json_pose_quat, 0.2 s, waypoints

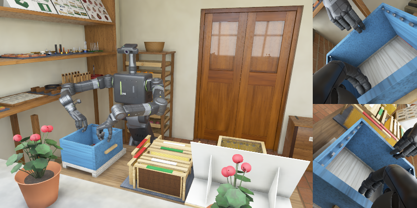R 493 -133 196, 5 -1 -100, 2 100 -1, 28, tips 15 25 124, 23 68 126, 7 68 125, -10 40 66, -21 39 59. L 560 109 196, 4 -1 -100, 2 100 -1, 28, tips 15 -25 125, 24 -68 125, 6 -68 125, -10 -41 66, -22 -39 59. Base. Camera 1606 874 785, -89 -37 -27, -38 92 1
{"right": {"position": [0.493, -0.133, 0.196], "rotation": [0.023, 0.010, 1.000, -0.005], "gripper": 0.028, "thumb": [0.015, 0.025, 0.124], "index": [0.023, 0.068, 0.126], "middle": [0.007, 0.068, 0.125], "ring": [-0.010, 0.040, 0.066], "little": [-0.021, 0.039, 0.059]}, "left": {"position": [0.560, 0.109, 0.196], "rotation": [0.021, 0.011, 1.000, -0.007], "gripper": 0.028, "thumb": [0.015, -0.025, 0.125], "index": [0.024, -0.068, 0.125], "middle": [0.006, -0.068, 0.125], "ring": [-0.010, -0.041, 0.066], "little": [-0.022, -0.039, 0.059]}, "base": [0.000, 0.000, 0.000]}

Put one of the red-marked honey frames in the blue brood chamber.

{"right": {"position": [0.492, -0.133, 0.224], "gripper": 0.027, "index": [0.023, 0.067, 0.126], "little": [-0.022, 0.040, 0.059]}, "left": {"position": [0.560, 0.109, 0.223], "rotation": [0.020, 0.011, 1.000, -0.007]}}
